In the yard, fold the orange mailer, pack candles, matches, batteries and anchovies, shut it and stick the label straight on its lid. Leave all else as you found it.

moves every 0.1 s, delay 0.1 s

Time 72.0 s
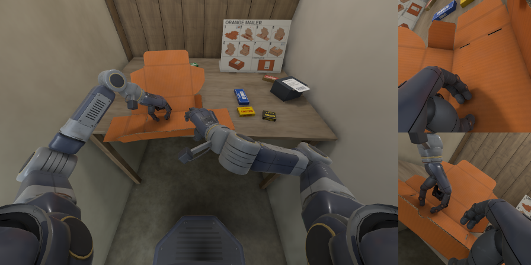C550 R500585332474587542470452582058t515510624i523583625m507583625r490540566l479539559e590591302 L459607363500600501413500452023t513472623i523434624m506433625r491459564l479460558e399586292 E500550

R540489522491510494500
R540499549490515493500
R533505561492516493500e504485503
R520506557495513495500e500488506 Lt503502501
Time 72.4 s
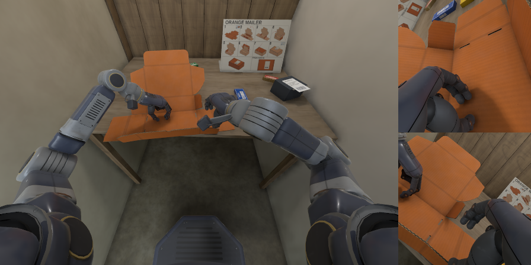C550 R518582346489594532482466592058t515510624i523583625m507583625r490540566l479539559e595584302 L459607363500600501413500451023t513472623i523434624m506433625r491459564l479460558e398586292 E500550

R511504551497509497500e494491508
R508505549497508498500e490491510
R504506550498506498500e487492511
R497508552500503499500e484494511
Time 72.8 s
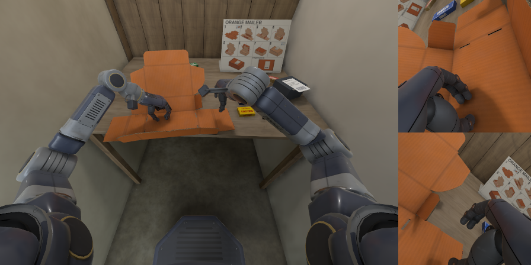C550 R524584368497596527493473596058t515510624i523583625m507583625r490540566l479539559e591580306 L459606363500600501413500452023t513472623i523434624m506433625r491459564l479460558e398586292 E500550

R492511549e483497510
R491513543e483498509
R492518535
R492526528
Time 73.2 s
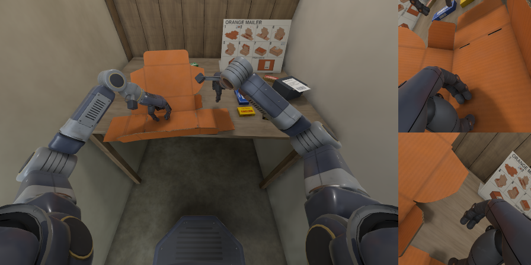C550 R522589388498597526495474596058t515510624i523583625m507583625r490540566l479539559e584579310 L459607363500600501413500452023t513472623i523434624m506433625r491459564l479460558e399586292 E500550

R493532520
R494534514
R495528505 L500509498
R497517495e502509496 L500507498
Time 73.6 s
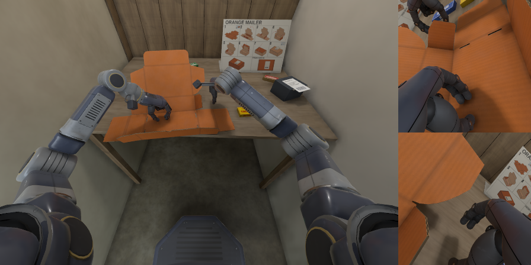C550 R519602396498596527495473596058t515510624i523583625m507583625r490540566l479539559e580585309 L459607363500600501413500452023t513472623i523434624m506433625r491459564l479460558e398586292 E500550

R500508489501501500500e506505496 L500506498499501500500
R504503485500504500500 L501505498500503500500
R506503484500505500500 L501505498500505500500
R507503485500506500500t499495500 L501505498499505500500
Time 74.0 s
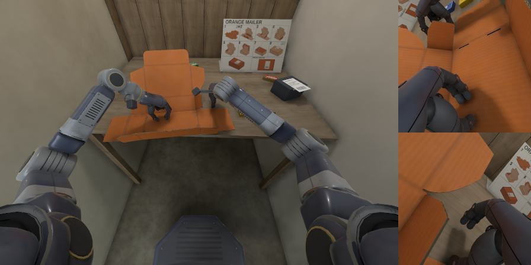C550 R520605390499596528499472596053t516515624i523583625m507583625r490540566l479539559e583587307 L459606362500600501410500455023t514472623i523433624m506433625r491459564l479460558e399585292 E500550

R507502486500506499500 L502505499499505500500
R506502486500505499500t498492500 L502505499500505499500t501503501
R506502486499505500500t498491500 L501506498500505499500
R505503486499505500500 L501506496500505500500l500500501
